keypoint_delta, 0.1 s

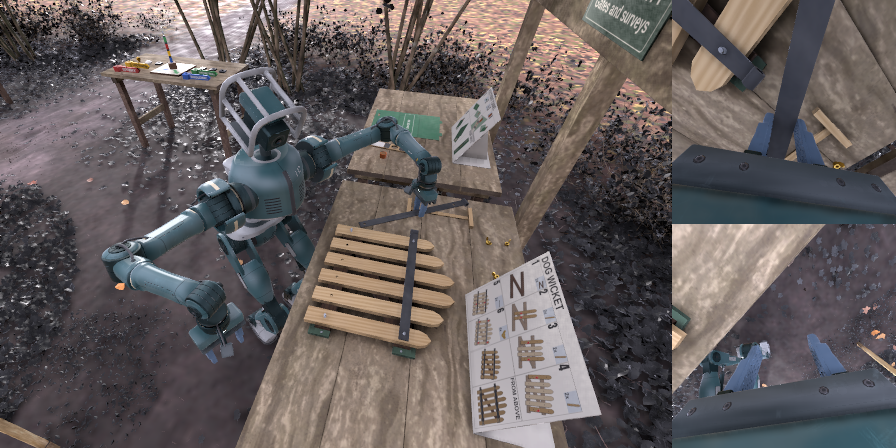R -254 781 384, -1 100 0, -70 0 -71, 64. L 345 829 976, 1 100 0, -31 0 95, 30. Base. Camera 922, 1 68 73, 100 -2 0

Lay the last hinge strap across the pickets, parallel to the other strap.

R500500500499500500499500500 L453499465504500470491500529 B500500500
